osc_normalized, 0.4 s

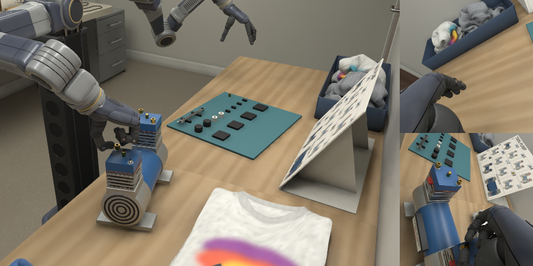R 429 -469 977, 0 0 -100, 50 86 0, 5, tips 19 33 106, 19 60 108, 7 45 69, -10 42 62, -21 41 56. L 374 447 975, 0 0 -100, -97 -26 0, 96, tips 15 12 123, 21 -106 124, 4 -106 125, -13 -107 122, -28 -104 102. Base. Camera 858 -1070 1425, -33 81 -49, 91 40 5

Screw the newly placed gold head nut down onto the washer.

[0.000, 0.000, 0.000, 0.000, 0.000, 0.000, 1.00, -0.043, 0.027, -0.001, 0.034, -0.036, -0.003, 0.000, 0.000, 0.000, 0.000, 0.000, 0.000, 0.000, 0.000, 0.000, 0.000, 0.000, 0.000, 0.000, 0.000, 0.000, -1.00, 0.000, 0.000, 0.000, 0.000, 0.000, 0.000, 0.000, 0.000, 0.000, 0.000, 0.000, 0.000, 0.000, 0.000, 0.000, 0.000, 0.000, 0.000]
